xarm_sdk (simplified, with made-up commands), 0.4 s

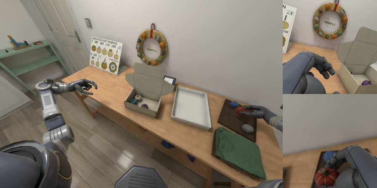R 536 -594 891, 52 53 -67, 71 -70 -1, 28, tips 15 25 125, 24 67 125, 7 68 126, -10 41 60, -22 40 55. L 518 377 975, -8 -86 -50, -95 22 -23, 35, tips 15 -22 124, 24 -71 125, 6 -72 125, -10 -40 66, -21 -39 60. Base. Camera 113 9 1399, 69 9 -72, 12 -99 0
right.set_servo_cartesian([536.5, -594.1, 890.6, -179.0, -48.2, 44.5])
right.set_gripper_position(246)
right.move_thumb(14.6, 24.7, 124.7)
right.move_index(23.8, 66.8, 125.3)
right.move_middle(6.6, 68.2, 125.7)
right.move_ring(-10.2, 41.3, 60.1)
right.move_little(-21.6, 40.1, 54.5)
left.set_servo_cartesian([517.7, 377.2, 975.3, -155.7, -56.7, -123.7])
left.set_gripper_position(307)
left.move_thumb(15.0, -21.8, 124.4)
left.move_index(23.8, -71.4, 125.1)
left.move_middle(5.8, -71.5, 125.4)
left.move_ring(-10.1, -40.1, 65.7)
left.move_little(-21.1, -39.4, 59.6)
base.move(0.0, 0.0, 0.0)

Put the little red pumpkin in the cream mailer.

right.set_servo_cartesian([558.0, -501.8, 909.6, -174.8, -46.0, 44.7])
right.set_gripper_position(120)
right.move_thumb(14.6, 27.8, 123.7)
right.move_index(23.6, 64.9, 124.5)
right.move_middle(6.3, 65.1, 124.4)
right.move_ring(-10.2, 40.3, 63.1)
right.move_little(-20.6, 39.1, 57.4)
left.set_servo_cartesian([518.1, 377.6, 975.0, -155.7, -56.8, -123.7])
left.set_gripper_position(308)
left.move_thumb(15.1, -21.8, 124.4)
left.move_index(23.8, -71.3, 125.2)
left.move_ring(-10.1, -40.2, 65.4)
left.move_little(-20.7, -39.4, 60.3)
